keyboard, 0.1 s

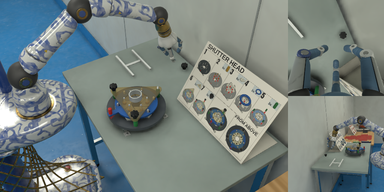R 101 868 1199, 26 94 22, 86 -12 -50, 48, tips 0 -32 147, 27 16 146, -28 16 146. Base. Camera 994, -3 69 73, 100 4 0

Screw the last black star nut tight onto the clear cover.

> d12 f7 w9 q4 l2
